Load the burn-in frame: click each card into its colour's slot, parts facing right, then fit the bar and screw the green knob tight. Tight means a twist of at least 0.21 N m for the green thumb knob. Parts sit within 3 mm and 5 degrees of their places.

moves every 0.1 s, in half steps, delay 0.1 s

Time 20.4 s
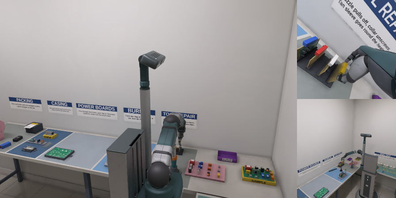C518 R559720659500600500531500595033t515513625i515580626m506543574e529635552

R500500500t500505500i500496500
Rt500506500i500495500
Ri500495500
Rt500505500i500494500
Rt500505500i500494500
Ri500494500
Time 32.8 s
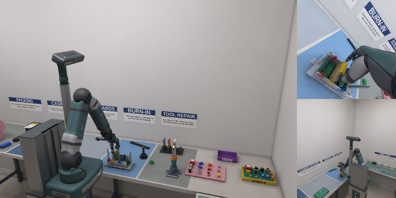C518 R434718622505600498535500594036t515513625i515584625m506543573e405591551

R518442517499500498500i500497500
R536436541
R557452568498500497500
R570474584500500496500
R576490589500498496500
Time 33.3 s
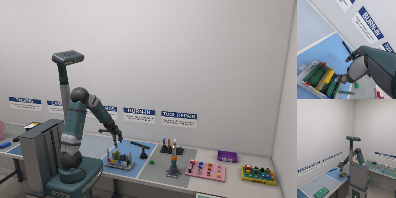C518 R441705630507600497535500594034t515513625i515581625m506544574e404590547

R578492590498498494500
R578492590498498494500
R580492592501498494500
R578494590501498494500
R574492586500498496500
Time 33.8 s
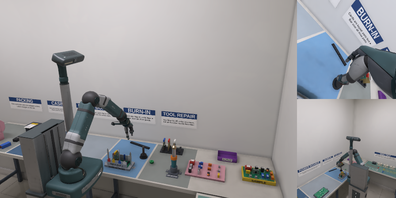C518 R462702654511599495534501594034t515513625i515581625m506544574e414601564

R564494575500498496500
R553494561501498494500
R537496543
R523496525501498497500
R512498511
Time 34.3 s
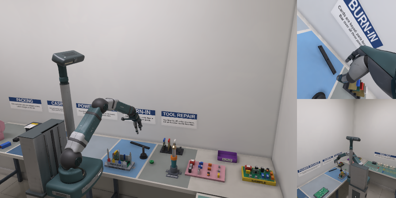C518 R477701672514599495532500595034t515513625i515581625m506544574e423614575

R505500504
hold
hold
hold
B505500500
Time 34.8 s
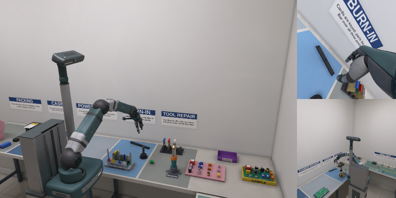C518 R479701673515599495532500595034t515513625i515581625m506544574e424616577

B517500500
B531500500
B544500500
B553500499
B560500499
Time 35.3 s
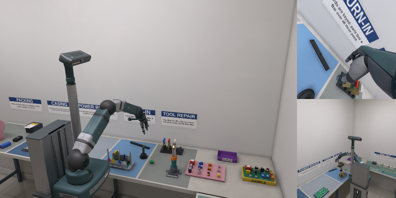C518 R493701669515599495532500595034t515513625i515581625m506544574e435616573

B562500500
B562500500
B558500500
R498498501 B551500500
B541500500
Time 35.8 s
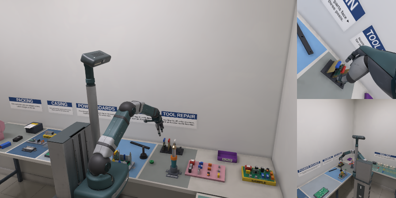C518 R523701658515599495532500595034t515513625i515581625m506544574e465616562

B528500499
B514500500
hold
hold
hold
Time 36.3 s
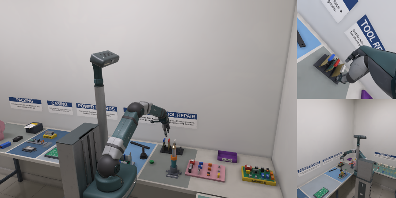C518 R533701654515599495532500595034t515513625i515581625m506544574e477616558

hold
hold
hold
R507508515
R513520532
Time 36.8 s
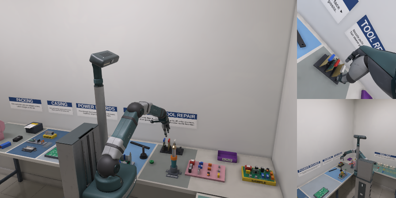C518 R532701655515599495532500595034t515513625i515581625m506544574e477616558

R518532548500498500500
R521538551
R516544540502498499500
R509544522
R504532510
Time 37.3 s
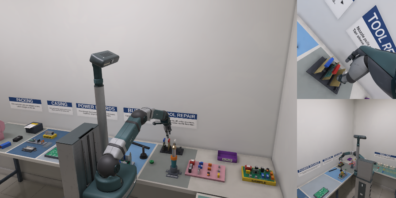C518 R537709665515599494531501595034t515513625i515581625m506544574e481631566

R501520502
R500510500
hold
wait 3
R500502500
R499506498
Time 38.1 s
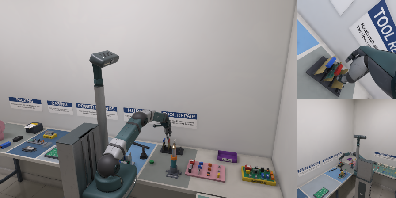C518 R537714666515599495531500595034t515513625i515581625m506544574e482635567

R499510498
R499510498
R500510500
R500508500
R500508500
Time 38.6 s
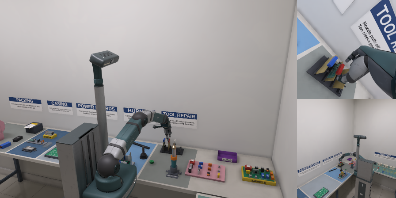C518 R537717666515599495531500595034t515513625i515581625m506544574e482636568

R499508498
R500508500
R500508500
R500508500
R501508497
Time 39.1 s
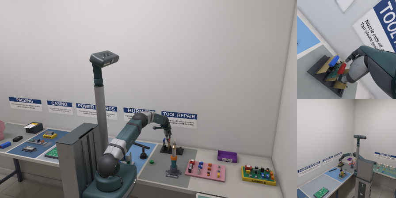C518 R537719666515599495531500595034t515513625i515581625m506544574e482637568

R502506499
R500504500
hold
hold
hold
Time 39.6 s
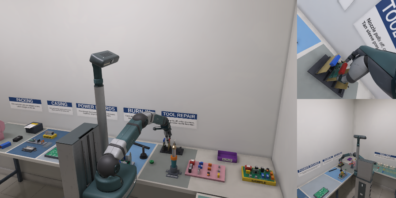C518 R537720666515599495531500595034t515513625i515581625m506544574e482637568

Rt500504500i500495500
hold
Rt500504500i500495500
Rt500504500i500495500
Rt500504500i500495500
Rt500504500i500495500
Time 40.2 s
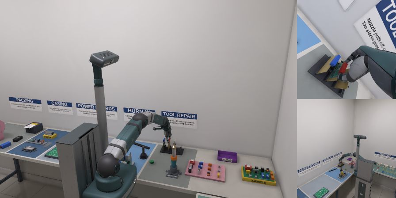C518 R537720666515599495531500595026t515518625i515574625m506544574e482637568

Rt500504500i500495500
Rt500502499i501497499
Rt500509498i501490498m500500498
Rt501516496i502484496m500500497
R500488500t501519496i502482496m500500497
R500466500i502482495m500500497
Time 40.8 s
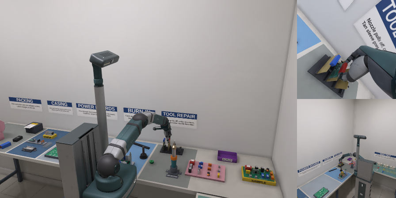C518 R537721666515599495531500595021t515521624i515571625m506544572e482637568

R500438500m500500497
R499416498m500500497
R499402498m500500497
R500390500
R498394494500508507500m500500497
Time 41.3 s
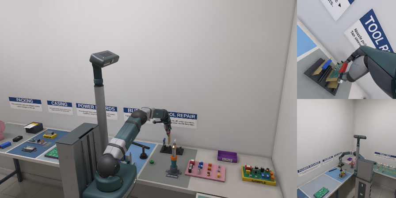C518 R537704666515599495531500595021t515521624i515570625m507544568e481630566

R494412480497522518500
R490442466496536531500
R487474456496550538500m500501498
R482496450494560542500
R481500448492564543500
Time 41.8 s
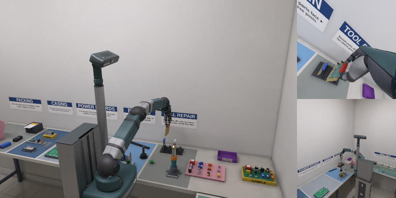C518 R534685660494600492552510585021t515521624i515570625m507544564e480623562

R480500446490566540500
R482502445489568538500
R481502444486568535500
R479500445484568531500
R476500444483570530500
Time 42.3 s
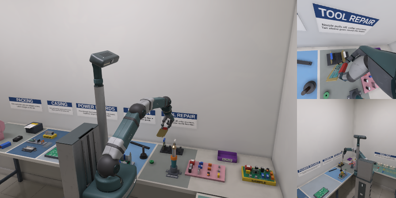C518 R527685646457590500583540539022t515521624i515570625m507545563e480618557

R476502444481572526500
R475502442479572523500
R475500442477570519500
R474498443475570516500
R472500442473572513500
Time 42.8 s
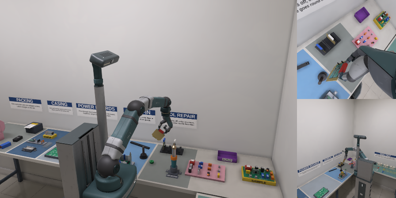C518 R520685632443580520576560476022t515521624i515570625m507545563e478611552

R471500443470570509500
R469498444468570509500
R467498445464568504500
R467498445462568500500
R467498448460566497500
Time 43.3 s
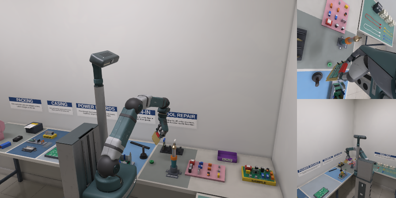C518 R513685617454583532537550422022t515521624i515570625m507545563e475607548

R467498448458564494500
R468498449459560491500
R468498454459554488500
R473500461462546489500
R478500469469536489500
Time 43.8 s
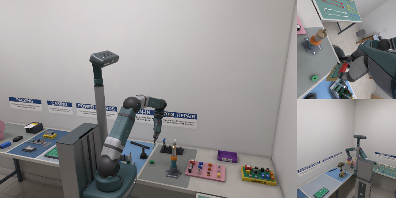C518 R506685603477595520487517402022t515521624i515570625m507545563e473605548

R486500478477526491500
R490500485484516494500
R495500492492508498500
R498500497497502499500
hold
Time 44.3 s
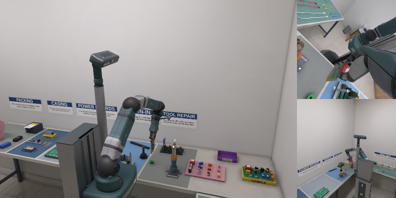C518 R502685597486599505466500406022t515521624i515570625m507545563e472606549

hold
hold
B497500500
B489500500
B478500500
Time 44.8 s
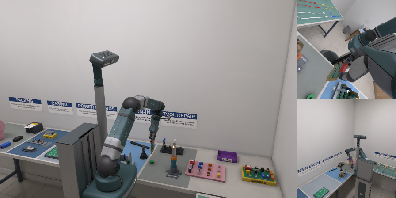C518 R502685597486599505466500406022t515521624i515570625m507545563e472606549

B467500501
B456500501
B447500501
B440500500
B435500501
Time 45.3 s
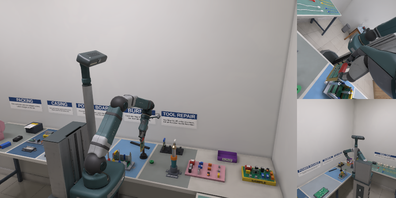C518 R484685603486599505466500406022t515521624i515570625m507545563e454606556

B433500501
B432500501
B434500501
B438500501
B444500500
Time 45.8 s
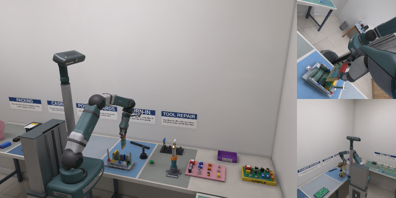C518 R447685616486599505467500406022t515521624i515570625m507545563e421606568

B452500500
B462500500
B473500501
B484500501
hold
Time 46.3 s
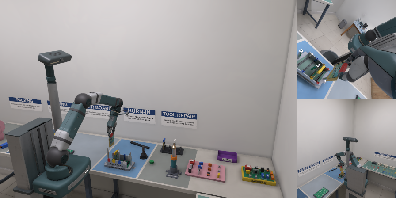C518 R427685624487599505467500406022t515521624i515570625m507545563e398606575

hold
hold
hold
hold
R497522499
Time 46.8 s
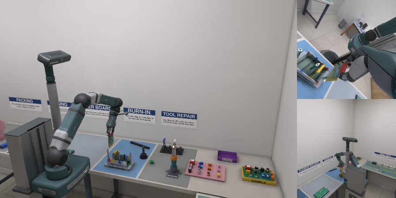C518 R427685624486599505467500406022t515521624i515570625m507545563e397606576

R497548499
R496562500501502497500
R496560500
R497544499
R497528499500500500500
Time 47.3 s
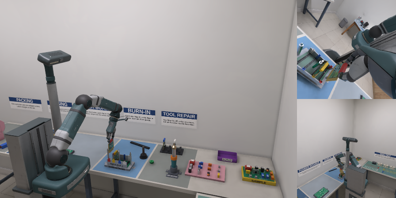C518 R426698624488599505466500406022t515521624i515570625m507545563e398608579

R499512498
hold
R500500500
hold
hold
hold
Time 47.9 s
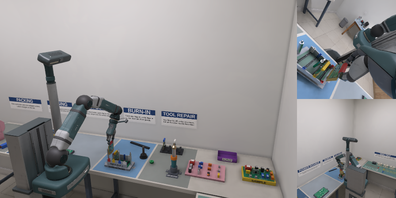C518 R426700624488599505466500406022t515521624i515570625m507545563e398610580

R502514499
R503530501
R501538502
R500536500
R499526498
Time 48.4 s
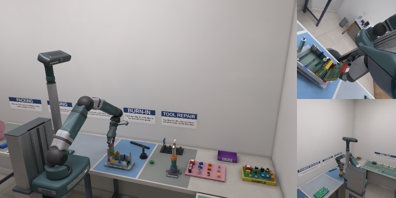C518 R426706624488599505466500406022t515521624i515570625m507545563e400612581

R499516498
R500508500
hold
R500502500
hold
R500506500
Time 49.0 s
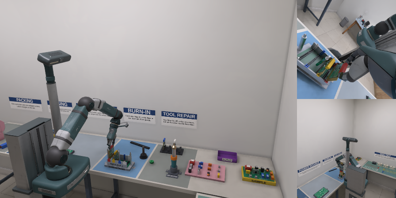C518 R426709624488599505466500406021t515521624i514570625m507545563e400613582

R500522500
R500538500
R500544500
R500544500
R500536500
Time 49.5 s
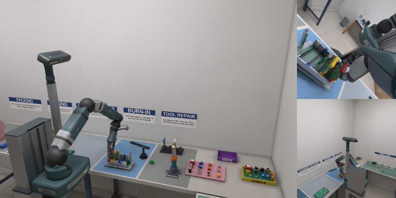C518 R426716624488599505466500406021t515521624i514570625m507545563e401616584

R500528500502500499500
R500524500
R500516500
R501510502
R501504502
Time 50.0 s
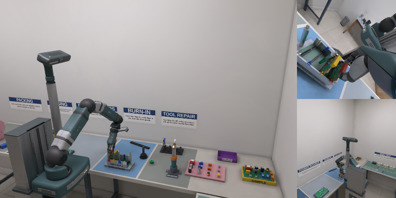C518 R426719624488599505466501406022t514521624i514570625m507545563e402617585

R500502500
hold
hold
R500500500
hold
hold
hold
R500500500
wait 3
Rt501513498i502488498
Rt500504500i500496500
Rt500499500i500501500
Rt500497500i500503500
Rt500495500i500505500m500500501
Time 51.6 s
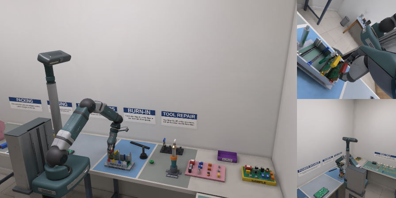C518 R426718624488599505466501406023t514520624i514571625m507545563e402617585

Rt501493500i501509500m500499505
Rt501495500m500498507
Rt501498500i501506500m500499507
Ri500501500m500500506
hold
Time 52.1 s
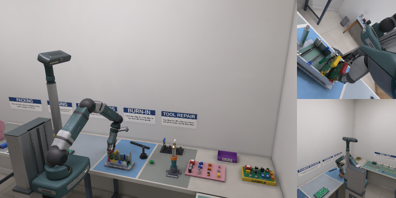C518 R426718624488599505466501406034t515513624i515581625m507543570e402617585

R500494500
R500474500m500500501
R499454503503496501500
R499440513513484506500
R498444527523470509500
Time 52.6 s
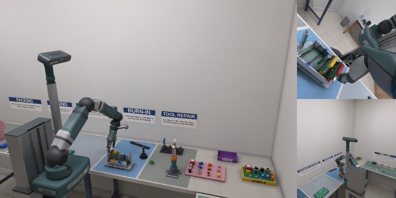C518 R426712625487599507468503405034t515513624i515580625m507543574e401614583

R499464539530458514500
R497486544535448514500
R498498546536444512500
R497498547537444510500
R498498549536442508500
